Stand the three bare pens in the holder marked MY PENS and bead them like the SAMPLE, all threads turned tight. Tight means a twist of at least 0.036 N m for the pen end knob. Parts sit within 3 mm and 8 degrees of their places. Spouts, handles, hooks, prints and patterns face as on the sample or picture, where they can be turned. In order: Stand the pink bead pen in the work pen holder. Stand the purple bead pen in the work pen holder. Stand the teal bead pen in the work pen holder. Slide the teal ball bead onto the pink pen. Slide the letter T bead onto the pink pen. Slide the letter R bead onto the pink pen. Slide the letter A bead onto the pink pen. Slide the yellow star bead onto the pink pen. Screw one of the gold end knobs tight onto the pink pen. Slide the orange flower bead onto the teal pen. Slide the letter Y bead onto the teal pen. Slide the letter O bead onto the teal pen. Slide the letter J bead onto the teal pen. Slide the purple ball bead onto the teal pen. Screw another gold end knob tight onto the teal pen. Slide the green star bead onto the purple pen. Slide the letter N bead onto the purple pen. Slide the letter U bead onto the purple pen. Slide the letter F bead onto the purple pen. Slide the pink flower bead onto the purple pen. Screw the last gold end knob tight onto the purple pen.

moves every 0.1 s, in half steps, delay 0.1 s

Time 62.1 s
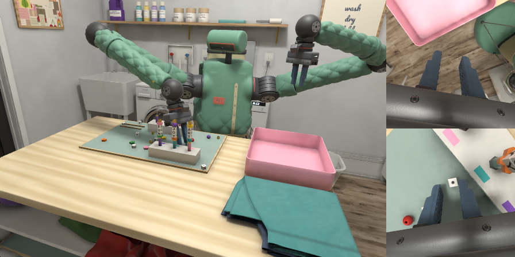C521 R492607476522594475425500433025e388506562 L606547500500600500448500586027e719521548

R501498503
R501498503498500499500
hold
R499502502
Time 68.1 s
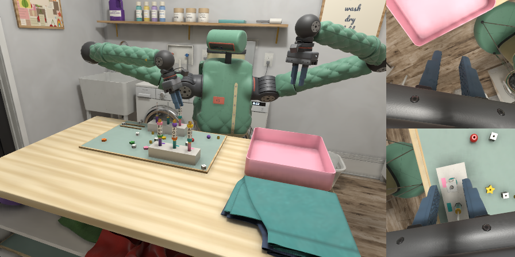C521 R486579524532594490470500404035e365528601 L606546500500600500448500586027e719521548

R481452483500476515500
R472476474499470517500
R465506467499468517500
R457540459501466518500
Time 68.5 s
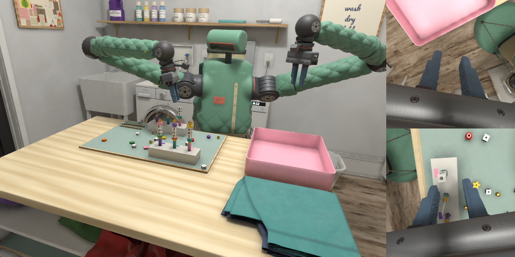C521 R481574519523597495489497401035e367522598 L606546500500600500448500586027e719521548

R453560453501466518500e506504457
R459574460499468517500e507510455
R466582467499468517500e507508455
R474590480498470519500e510502452
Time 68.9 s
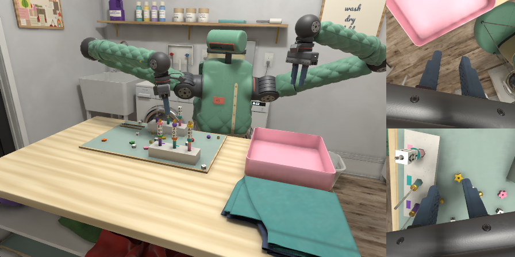C521 R472589510512599499513498401035e368524590 L606546500500600500448500586027e719521548

R482596487499470517500
R490584493498474514500
R495568498499480513500
R497536501499488508500
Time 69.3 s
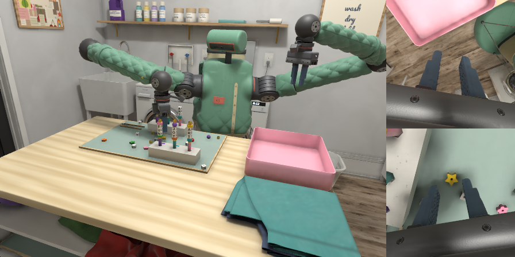C521 R469606508501600500532500405035e370524583 L606546500500600500448500586027e719521548

hold
hold
R501496503
R502500501
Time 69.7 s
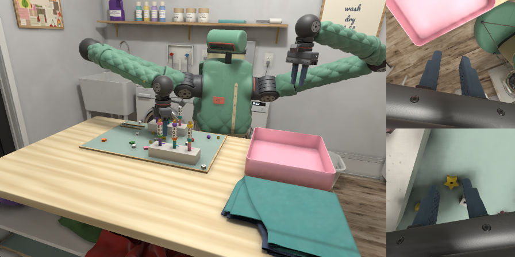C521 R469608508500600500534500406035e370524582 L606546501500600500448500586027e719521548

R502510501
R501518503
R501522503
R501518503
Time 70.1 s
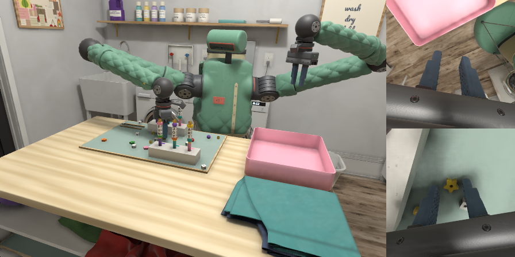C521 R469612508500600500534500406035e371524580 L606546500500600500448500586027e719521548

R501510503
hold
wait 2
R499498502500500500483
hold
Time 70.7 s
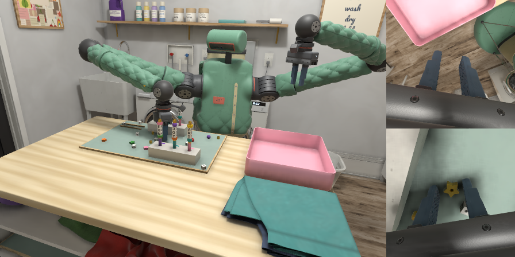C521 R469613508500600500534500406035e371525580 L606546500500600500448500586027e719521548

hold
hold
hold
hold
R502486501500502500500e500500496
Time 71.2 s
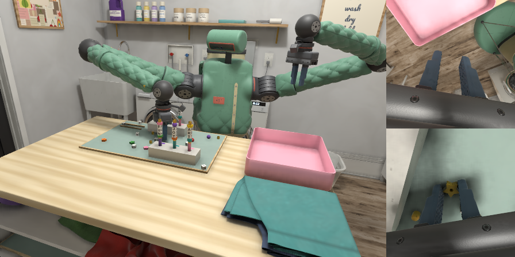C521 R469614508500600500534500406023e371525580 L606546500500600500448500586027e719521548

R501466503500504500500e502498501
R501438503500506500500
R501410503500510500500
R503392503500516500500
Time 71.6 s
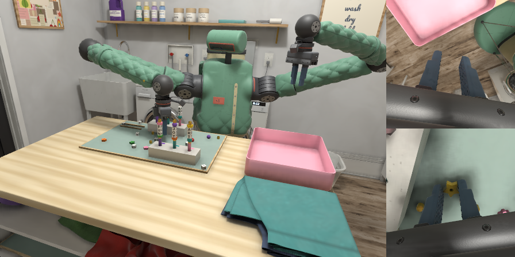C521 R469602508500600500529500404023e371522584 L606546500500600500448500586027e719521548

R506386505500518500500e512462518
R516386514500520500500e516458514
R532394527500524500500e525448509
R552412541500526500500e531438503
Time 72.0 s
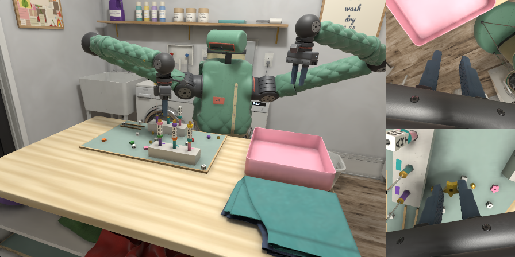C521 R472580511500600500515500401023e373514589 L606546500500600500448500586027e719521548

R571440556500524500500e538434493
R578468561500520500500e541438487
R572490559500514500500
R551502543503510499500
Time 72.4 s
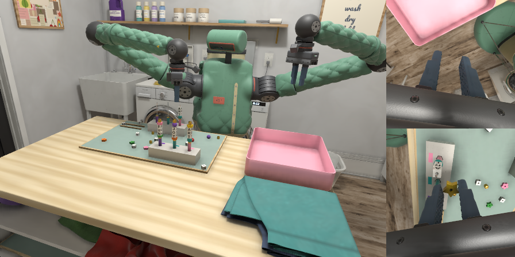C521 R486572522499600499500499400023e380502588 L606547500500600500448500586027e719521548

R523502521
hold
hold
hold
